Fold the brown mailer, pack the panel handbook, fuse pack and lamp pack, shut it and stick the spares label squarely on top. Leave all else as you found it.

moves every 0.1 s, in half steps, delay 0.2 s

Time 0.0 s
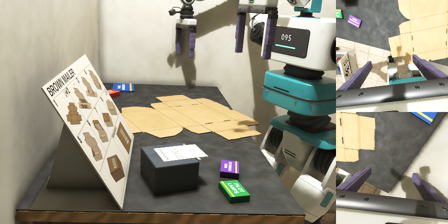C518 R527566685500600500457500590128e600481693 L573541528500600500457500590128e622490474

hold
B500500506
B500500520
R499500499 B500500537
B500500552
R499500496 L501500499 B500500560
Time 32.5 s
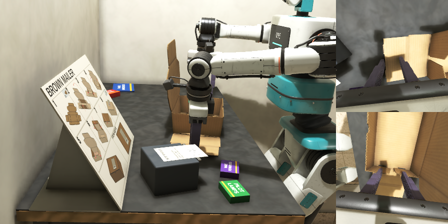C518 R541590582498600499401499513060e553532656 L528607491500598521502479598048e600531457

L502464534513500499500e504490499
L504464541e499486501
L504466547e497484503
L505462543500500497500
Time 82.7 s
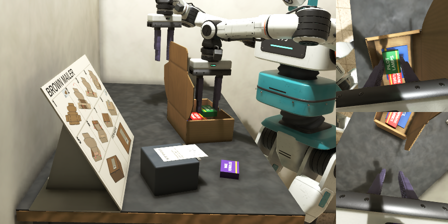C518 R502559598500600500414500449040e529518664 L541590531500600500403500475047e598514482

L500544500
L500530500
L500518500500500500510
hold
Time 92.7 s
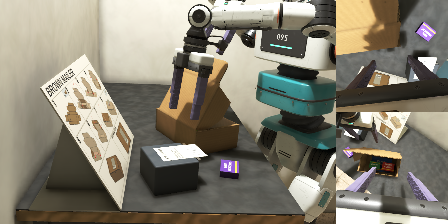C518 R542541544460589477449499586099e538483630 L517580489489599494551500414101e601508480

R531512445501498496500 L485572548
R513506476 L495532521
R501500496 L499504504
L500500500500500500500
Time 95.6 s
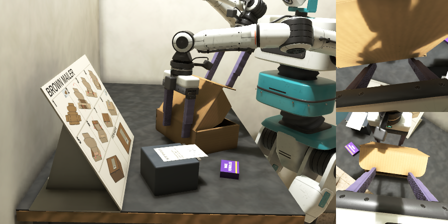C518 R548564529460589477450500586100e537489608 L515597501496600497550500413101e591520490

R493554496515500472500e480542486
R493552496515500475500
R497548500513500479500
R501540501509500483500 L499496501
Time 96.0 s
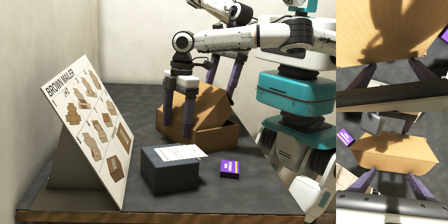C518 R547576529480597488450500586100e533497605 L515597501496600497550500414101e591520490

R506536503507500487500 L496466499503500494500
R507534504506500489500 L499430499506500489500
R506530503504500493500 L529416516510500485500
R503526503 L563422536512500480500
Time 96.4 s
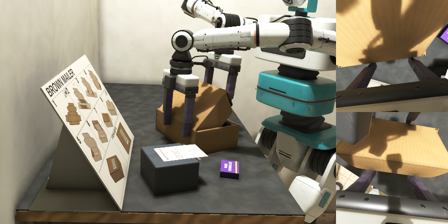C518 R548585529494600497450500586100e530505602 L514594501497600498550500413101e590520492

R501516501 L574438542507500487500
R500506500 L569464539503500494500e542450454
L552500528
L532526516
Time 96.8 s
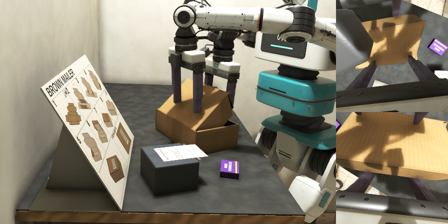C518 R549590529497600498450500586099e529508601 L523579506508600505550500413101e593512491

L525538515
L520538512
L514532509
L510530507
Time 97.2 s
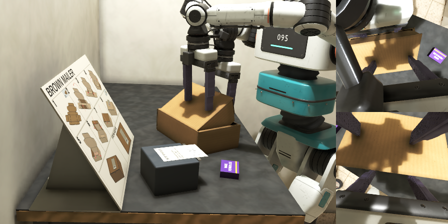C518 R549590530497600499449500586099e529508601 L532579511508600505550500414100e598508485

hold
L501510501
hold
hold
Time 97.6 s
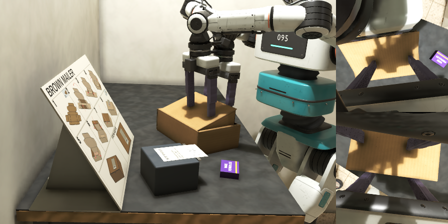C518 R549590529497600499449500586100e529509601 L534583513509600505550500414100e598509483

R501486501499502501500 L501508501
R508466509497502506500 L501512501
R517446523496500507500e507456527 L503518503
R522436540496500507500 L503526503
R512430547 L503530503
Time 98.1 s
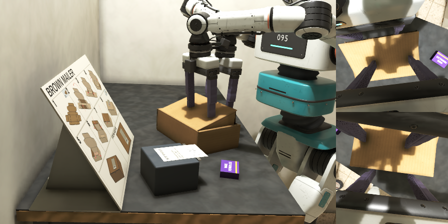C518 R550586531495600497450500586100e529507602 L534584513509599505550500414100e598510483

R496432545501500499500 L501530501
R484436535503500494500 L500528500
R480446525503500494500 L500526500
R486468514 L499520499
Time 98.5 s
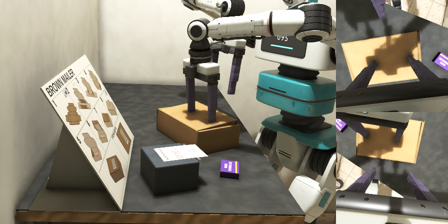C518 R552571540494600496449501586100e530498612 L535589513509599505550500413100e598511483

R496490504 L497516500
R499500499503500500500
hold
hold
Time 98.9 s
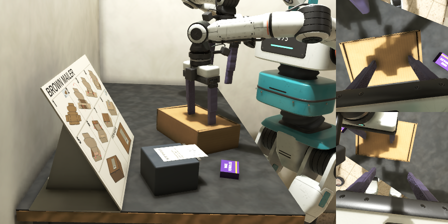C518 R550565543496600497450501586100e529496617 L535590513509599505550500413100e598512482

hold
hold
hold
R496502499
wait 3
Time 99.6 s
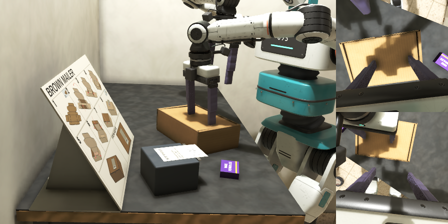C518 R550565543495600498450500586100e530496616 L535590513509599505550500413100e598512482

L494468497
L492426489503496503460
R500500500 L495426457513482513460
L503462425522468520460
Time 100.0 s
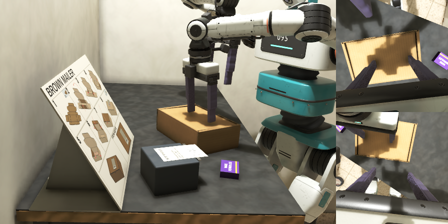C518 R549565543496600498450500586100e530497616 L534585513509599505550500414101e598511483

L503490402529460527460
L502504395532456530464
L503508394531454532500
L503508394531454532500
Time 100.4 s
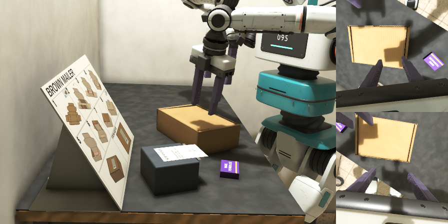C518 R549565543496600498450500586100e530497616 L534577496489597522568524430058e612509468

L502506393532456530500
L502506390532456530500
L500504388529456530500e588546473
L503502394528458529500e575538483
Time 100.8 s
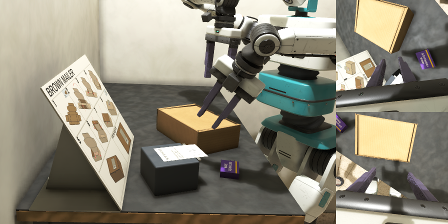C518 R549565543496600497450500586100e530497616 L535579473457584535577554465040e636520453

L502500434517474517500
L500502477506490506500
hold
hold
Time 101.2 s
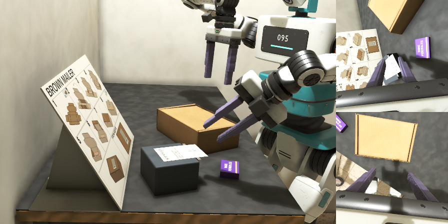C518 R549565543496600498450500586100e530497616 L535579455436569534571570493040e652528449

hold
hold
L499522504512502524490
L497540503523502547500
L497546494526500556500
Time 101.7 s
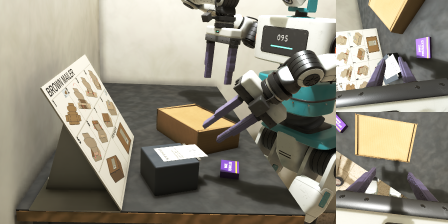C518 R549565543496600498450500586100e530497616 L535579455436569534572570494040e652528449

L490536490525498551500
L480524488516498537500
L472510488510498524500
L470498490
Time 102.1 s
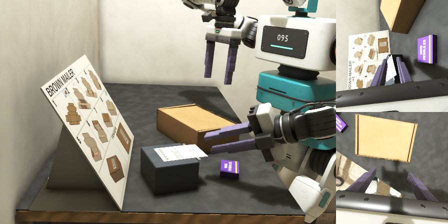C518 R549565543496600498450500586100e530497616 L534587455419540543546589506030e659546450

L473494493501500504470
L483494494
hold
hold
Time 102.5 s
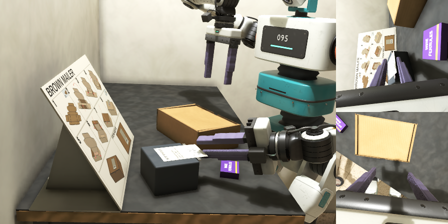C518 R549565543496600498450500586100e530497616 L529588453413524544532594512030e653553451

hold
hold
R472500474e502500484 L500472500
R446500450e503508466 L501442501
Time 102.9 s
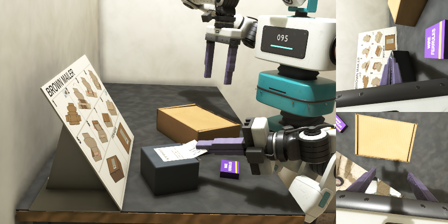C518 R549565543496600498450500586100e530497616 L527588452413523544531594512000e652553451

R434500441501500499500e504516455 L505414511
R434500441e505518451 L511406528500498500500
R434500441e508518448 L522434565499496501500
R439502445500500500500e512518449 L534480601499494501500
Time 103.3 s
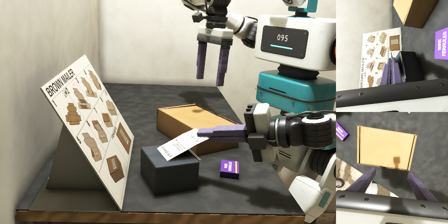C518 R540565534497600498450500586100e530498610 L528577453413523544532594512000e655548450

R461502465 L541502617500492503500
L542506618499492504500
R499498499 L542506621499492504500
L542506621499492504500
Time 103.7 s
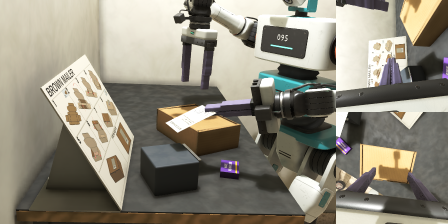C518 R528565523498600499450500586100e532502599 L534569472411523539530594513000e668542449

L541506619499494504500
L536504618499494504500
L519506618500494503500
L498510613500494503500
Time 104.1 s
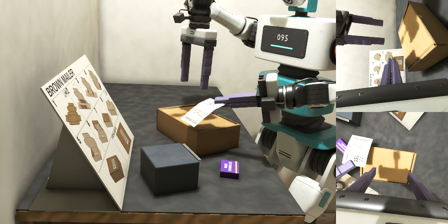C518 R528565523497600499450500586100e532502599 L543571497408521533526596513000e674538450

L457512600
L429512582
L444508549
hold
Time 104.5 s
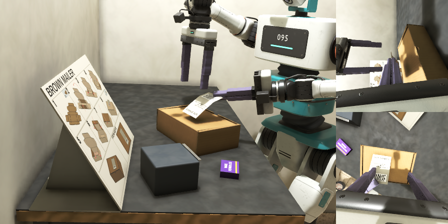C518 R528565523497600499450500586100e532502599 L542572522406519529524596514000e655540449

L499498499
hold
hold
hold
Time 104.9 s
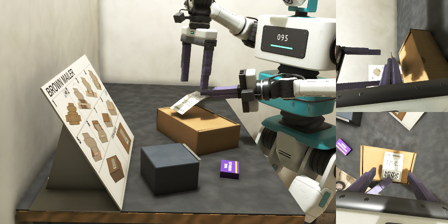C518 R528565523497600499450500586100e532502599 L535573528406519529524596514000e643542451

hold
R501500501
hold
hold
hold
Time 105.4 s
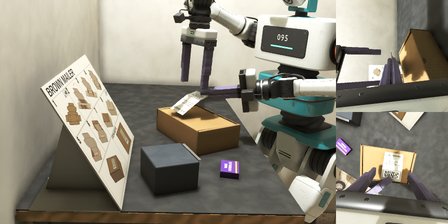C518 R528565524497600499450500586100e532502599 L535573528406519529524596514000e643542451

R493518496500500500460 L510500502
R486536491500500500460 L517502503500498500500
R483546488500500500460 L511516503
R482544487500500500460 L503530500
R482544487500500500463 L506536503
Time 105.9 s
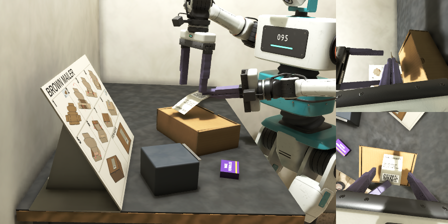C518 R527569523497600499450500586097e532504599 L537573528406519529524596514000e644542450

R483544488 L511536506
R485544490 L513536507
R485544490 L508534506
R490540493e500514492 L504522504
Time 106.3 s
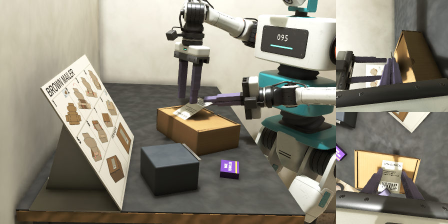C518 R523577520497600499450500586058e531510596 L538580529406519528523596514000e645548451

R494536497
R499528499 L500498500
R501526501 L499496499500500500512
R500516500
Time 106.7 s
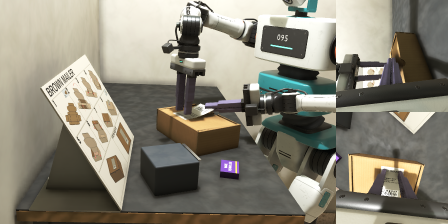C518 R521587518497600499450500586038e531514594 L540585530406519528523596514000e645552452

hold
hold
hold
hold
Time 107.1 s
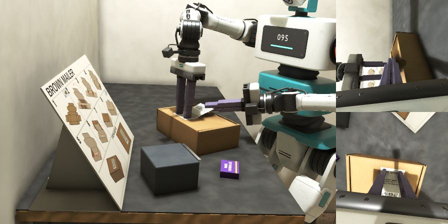C518 R521590518497600498450500586038e530515594 L539585530406519528523596514005e645552452

L501500499
L510500493
L520498486
R499510501500498500500 L529498478
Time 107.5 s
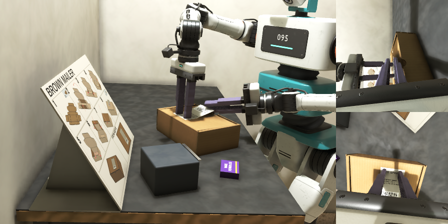C518 R521590518497600498450500586038e530515594 L540585530406519528523596514012e645552452

L533498474
L539496468e561478491
R499506501 L540490464500500500540e568472493
R503494503 L533478454500500500540
